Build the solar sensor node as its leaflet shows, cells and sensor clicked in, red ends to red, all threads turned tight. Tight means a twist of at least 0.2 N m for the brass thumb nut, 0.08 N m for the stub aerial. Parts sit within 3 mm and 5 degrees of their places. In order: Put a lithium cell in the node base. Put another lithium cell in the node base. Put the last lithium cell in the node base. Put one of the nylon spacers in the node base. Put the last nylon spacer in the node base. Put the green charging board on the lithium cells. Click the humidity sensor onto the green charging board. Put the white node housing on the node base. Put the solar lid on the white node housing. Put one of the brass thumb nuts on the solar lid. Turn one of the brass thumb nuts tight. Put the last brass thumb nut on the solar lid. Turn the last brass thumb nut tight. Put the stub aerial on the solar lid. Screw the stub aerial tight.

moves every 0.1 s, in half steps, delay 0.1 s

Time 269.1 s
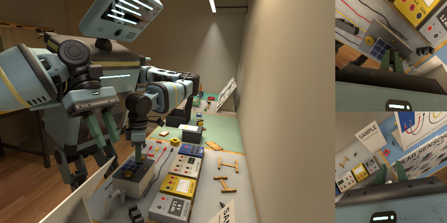C517 R469553348543583465441497420027e384537330 L476598408501600500515499401010e525533467

L515504500501502502500
L528510500
L529510502501500502500
L522508502501500502500
L513508501
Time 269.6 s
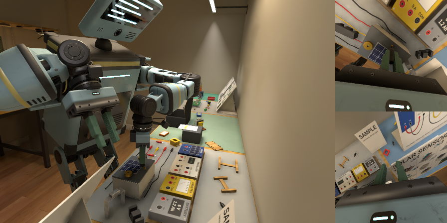C517 R469553348543583465441497420027e384537330 L481600408500600500514500401010e527534469

L504510500
L502512499
L500514500
L500512500
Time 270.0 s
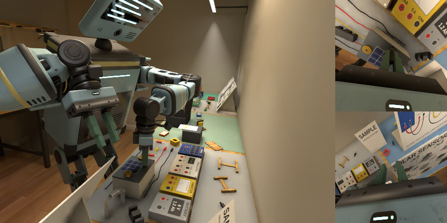C517 R469553348543583465441497420027e384537330 L483602408499600500514500401010e527535471

L500516500
hold
hold
hold
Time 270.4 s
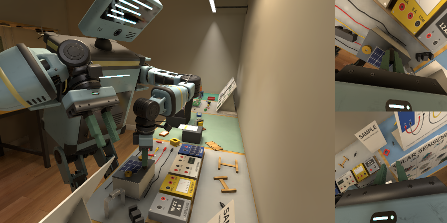C517 R469553348543583465441497420027e384537330 L482603408499600501514501401011e527536470

hold
hold
L502504499501506502500
L502504499499544503500
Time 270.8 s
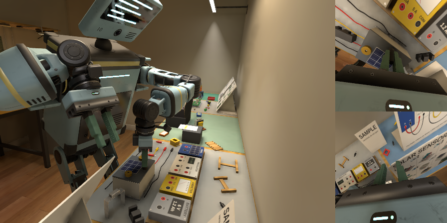C517 R469553348543583465441497420027e384537330 L482603408500600500514500401011e527536470

L501504497499586503500
L501504497498606501500
L501504497498610501500e499490498
L501504497498612501500
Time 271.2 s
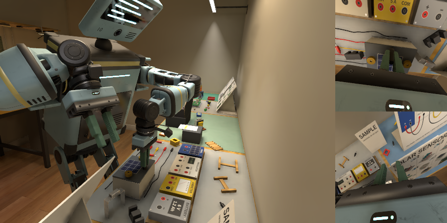C517 R469553348543583465441497420027e384537330 L482603409500600500454500411011e527535470

L500504496499612503500
L500502496499610503500
L500502496499610503500
L500502494499610503500
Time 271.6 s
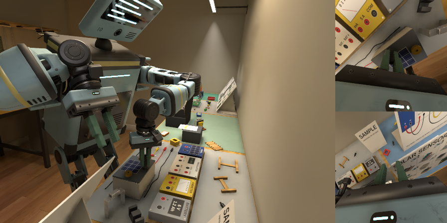C517 R469553348543583465441497420027e384537330 L483603409500600500404500473011e527533470

L498502494499610503500e499492498
L498502494497612503500
L498502494500612504500
L496502495500610504500
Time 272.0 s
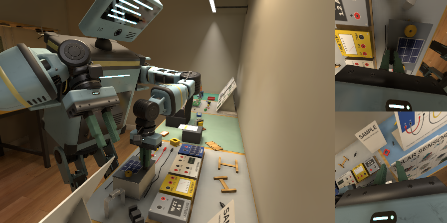C517 R469553348543583465441497420027e384537330 L483603409501600500414500552011e527532470

L496502495498610505500
L494502496498612505500
L494502496500612504500e499494498
L494502496500610504500
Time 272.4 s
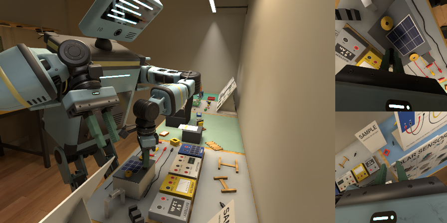C517 R469553348543583465441497420027e384537330 L483604408501600500479500598011e527531469

L494502496500610504500
L493502498500612504500
L493502498500612504500
L493502498500612504500
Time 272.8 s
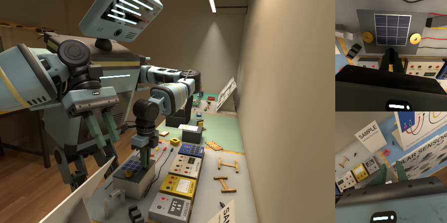C517 R469553348543583465441497420027e384537330 L483604408501600500557500582011e527530469

L494502500500610504500
L494502500500610504500e500496500
L496502500501612504500
L496502501501612504500
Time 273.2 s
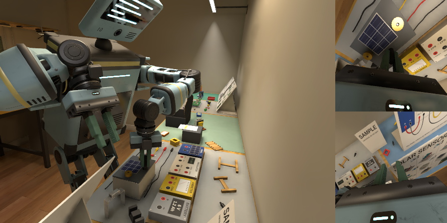C517 R469553348543583465441497420027e384537330 L483604408500600500599500515011e527529469

L496502501500604504500
L496502501501564504500
L498502501501524504500
hold
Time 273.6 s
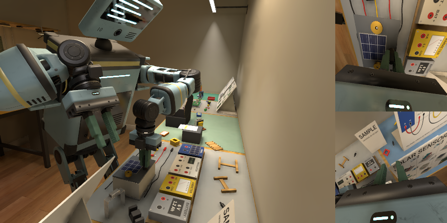C517 R469553348543583465441497420027e384537330 L483604408500600500591500458011e526529469

hold
L498502501501498504517
hold
L500502500501500502500
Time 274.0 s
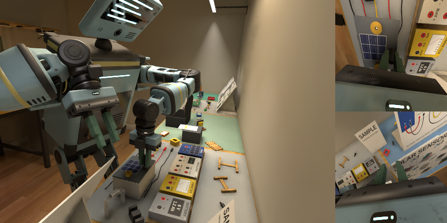C517 R469553348543583465441497420027e384537330 L483604408500600500590500457022e526529469

hold
hold
L498510501
L500520500501492502500
L500516500501454502500
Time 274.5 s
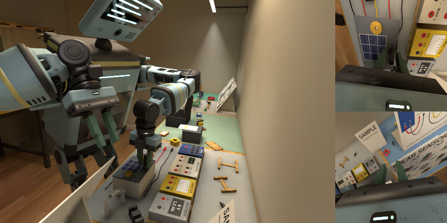C517 R469553348543583465441497420027e384537330 L483605408499600500590501457028e526530469

L500504500502412499500
L500500500502394499500e499498498
L500500500502392499500
L500500500502390499500
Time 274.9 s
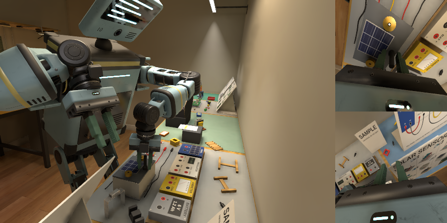C517 R469553348543583465441497420027e384537330 L483607408499600500600501509028e526531469

L500500500502390499500
L500500500503390501500
L500500500503390501500
L500500500502390499500
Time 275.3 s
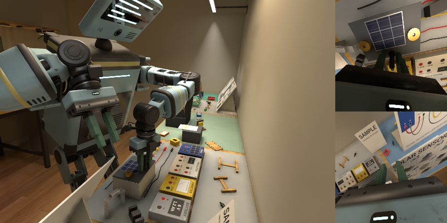C517 R469553348543583465441497420027e384537330 L483607408499600500562501579028e527532469

L500500500502390499500
L500500500502390499500
L500500500502390499500e500502500
L500500500502390499500
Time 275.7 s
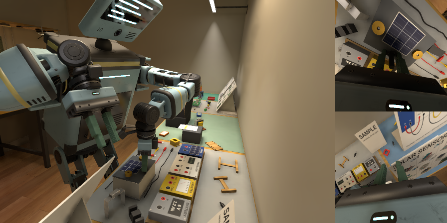C517 R469553348543583465441497420027e384537330 L483606408499600500484500599028e527534470

L500500500502390499500
L501502502503388501500
L500500500503388501500
L500500500502390499500
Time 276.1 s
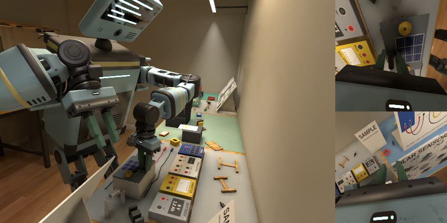C517 R469553348543583465441497420027e384537330 L483607408499600500417499555028e527535470

L500500500502390499500
L500500500502390499500
L500500500502390499500e498502501
L498500501502390499500
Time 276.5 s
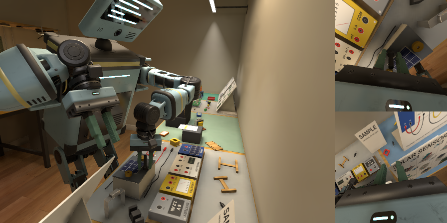C517 R469553348543583465441497420027e384537330 L483607408499600500403499477028e527538471

L500500500502390499500
L500502500503390501500
L500500500503390501500
L500500500504390499500
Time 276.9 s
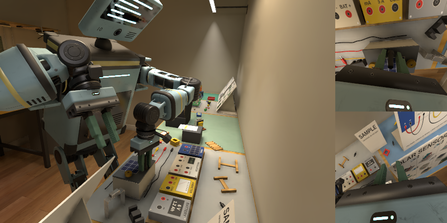C517 R469553348543583465441497420027e384537330 L483607408499600500451499413028e527539471

L500500500504390499500
L500500500502390499500
L500500500502398499500e501508502
L500500500500436500500
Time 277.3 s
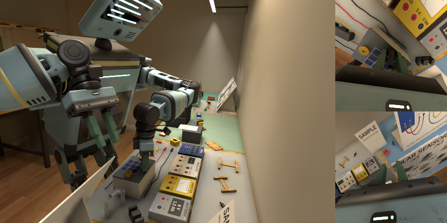C517 R469553348543583465441497420027e384537330 L483607408499600500530501405028e526542471

L500500500500476500500
hold
L500500500500500500472
L500502500
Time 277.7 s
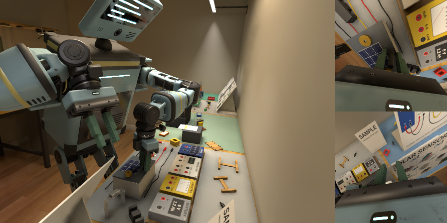C517 R469553348543583465441497420027e384537330 L483606408499600500556501417028e527543472

hold
hold
L500502500500508500500
L500502500500548500500
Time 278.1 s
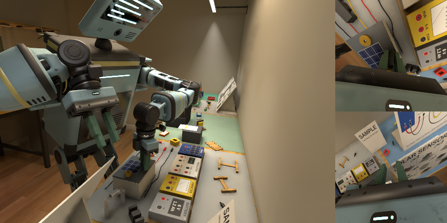C517 R469553348543583465441497420027e384537330 L483606408499600500556501417016e527543472

L500502500498588501500
L500502500498608501500
L500502500498612501500
L499502498496612501500e501484497
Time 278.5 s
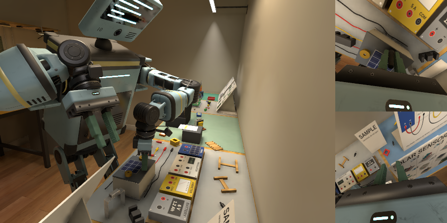C517 R469553348543583465441497420027e384537330 L482606408499600501495501400016e527541471

L501502497496612501500
L501502497496612501500
L500502496496612501500
L499502496496612501500
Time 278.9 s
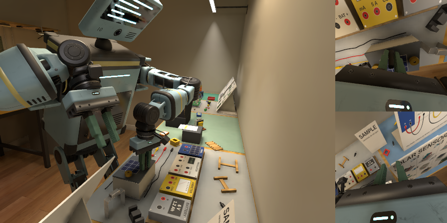C517 R469553348543583465441497420027e384537330 L483607409499600502423500436016e527538470

L499502496494612502500
L499502496495612504500
L499502496497612503500e502488499
L498502494497612503500
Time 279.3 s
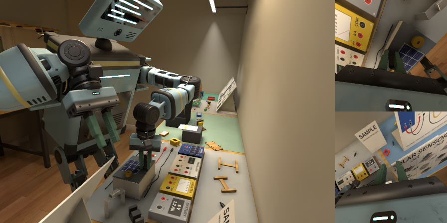C517 R469553348543583465441497420027e384537330 L483607409500600501401499514016e527537470

L496502495497612503500
L496502495497612503500
L496502495497614503500
L496500495497614503500
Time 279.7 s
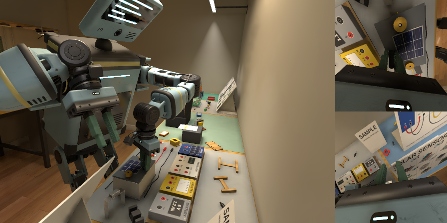C517 R469553348543583465441497420027e384537330 L483607408500600501444499583016e527534469

L495500498497612503500e500490500
L495500498497612503500
L495500498497612503500
L495500498497612503500
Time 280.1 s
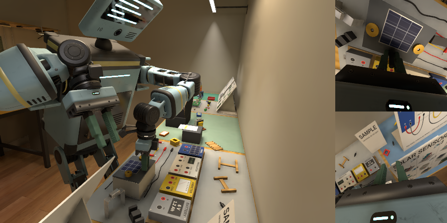C517 R469553348543583465441497420027e384537330 L483607408500600501524499597016e526533469

L495500498497612503500
L496500500497612503500
L496500500497612503500e500492500
L496500500497612503500
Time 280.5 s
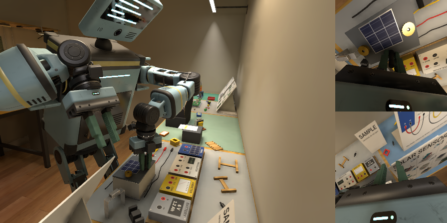C517 R469553348543583465441497420027e384537330 L483607408500600501588500547016e526532469

L496500500497604503500
L496500501497566503500
L498500501499524503500
hold
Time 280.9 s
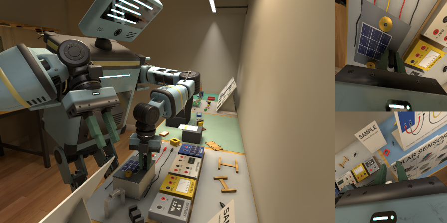C517 R469553348543583465441497420027e384537330 L483607408499600500599501489016e526531469

hold
L498500501501500502512
hold
hold
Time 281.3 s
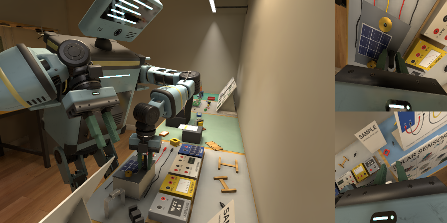C517 R469553348543583465441497420027e384537330 L483607408499600500599501488028e526531469

hold
L500500500500492500500
L500500500500458500500
L500500500502420499500
